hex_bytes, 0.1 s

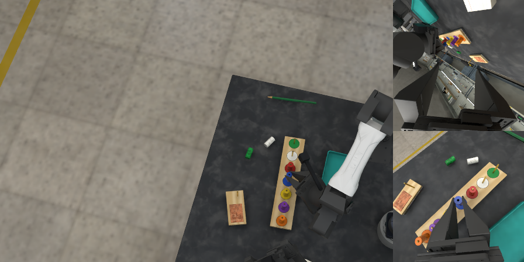R 150 1730 650, -48 71 52, 73 -1 69, 15. L 113 1681 416, -1 50 87, -85 45 -28, 75. Camera 1801, -6 91 42, 100 7 0

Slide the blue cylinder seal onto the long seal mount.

7CC8028358157F980AEFC800800800800800800000
